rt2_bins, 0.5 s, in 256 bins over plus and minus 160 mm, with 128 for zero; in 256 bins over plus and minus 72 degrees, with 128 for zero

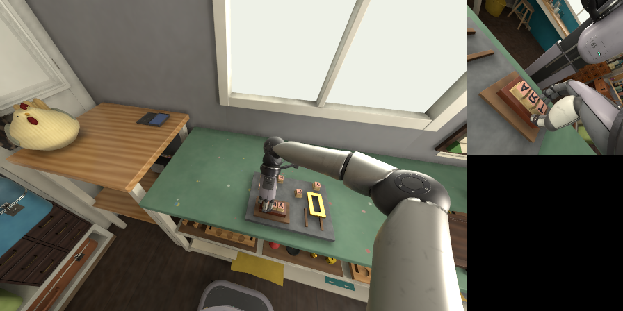R 412 -30 63, 0 0 -100, -100 0 0, 29, tips 12 19 104, 20 60 105, 6 60 105, -8 34 51. Base. Camera 129 19 575, 67 17 -72, 25 -97 0

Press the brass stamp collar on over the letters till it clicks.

0 128 128 134 128 128 128 163 128 128 128 128 128 128 128 128 128 128 128 130 128 128 128
